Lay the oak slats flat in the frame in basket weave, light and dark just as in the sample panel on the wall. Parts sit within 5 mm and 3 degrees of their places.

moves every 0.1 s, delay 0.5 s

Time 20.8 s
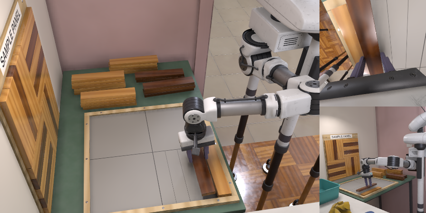C542 R535733443514599502402514485044e615667448

R503511500
R503507499
R502504499
hold
hold
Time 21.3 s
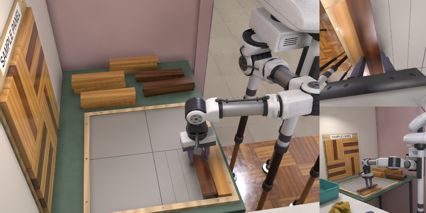C542 R535735444512599501402512485044e618668448

hold
R500500500500500500510
hold
hold
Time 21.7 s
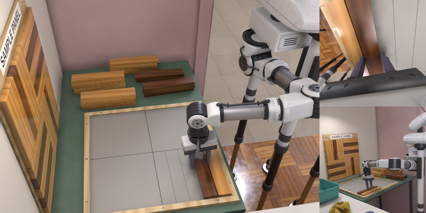C542 R537739444512599501402512485044e619670448

hold
R502500500
R505500501
R506500501
R504500501
R500495502
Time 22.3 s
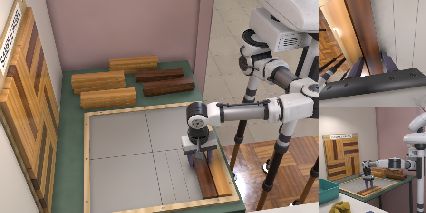C542 R537739444512599501402512485054e619670448

R495488504501501500500
R486483512501505501500e489490499
R475482525501511501500
R466485536501515501503
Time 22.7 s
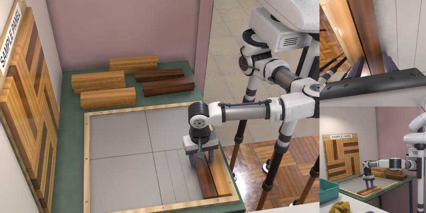C542 R538739444512599501402512485054e620670448

R462490541502517501500
R462494542502517502500e459497495
R462494543502517502500
R462494543502518502500
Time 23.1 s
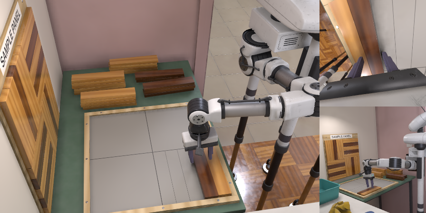C542 R536735446512599502401512488054e619668448

R461494543502518502500
R461494543501517502500e451499503
R461494543501517502500e450497507
R462494543501518502500e450498510
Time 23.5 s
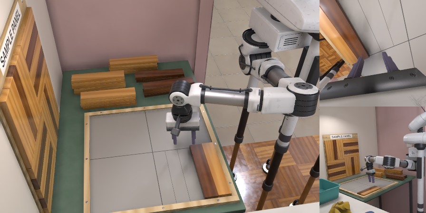C542 R521730462510599501401510511057e603667445

R462494543501518502500e451501512
R461494543501518502500e450501516
R461494543501517502500e451501519
R462494543501517502500e452502522
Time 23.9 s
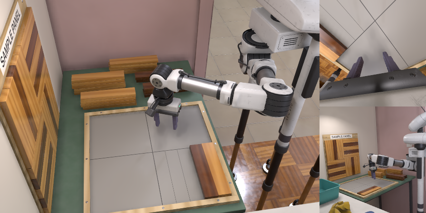C542 R506728480508600501407507536057e583667446

R462494543501518502500e453503525
R462494543501518502500e455502528
R462494543501518502500e456502532
R462494543500517502500e458502535
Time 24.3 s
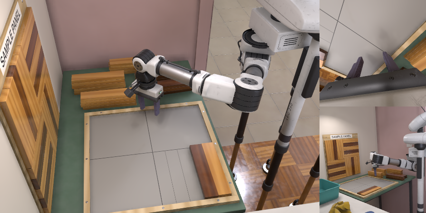C542 R490725498506600500419505559057e562666451

R462494542500517502500e461502537
R462494542500518502500e463502540
R462494542500518502500e465503543
R462495543500517502500e468503546
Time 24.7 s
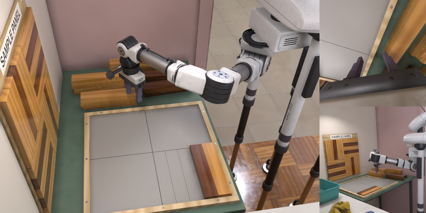C542 R474723516504600500437502578057e542667462

R463496541500517502500e472503547
R469500534500515502500e478505541
R478505524500510501500e485506530
R488506513500505501500
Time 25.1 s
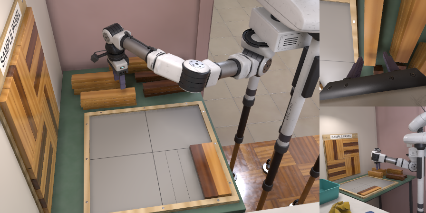C542 R458720534502600500459501591057e526668478

R495503504
R499501500
hold
hold
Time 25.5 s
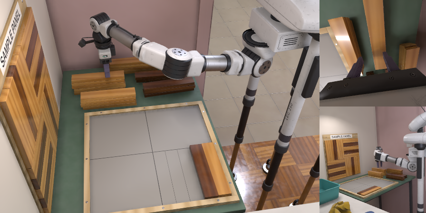C542 R444719550501600500480501598057e514669497

R500500500
R500501500
R500509500
R501517499
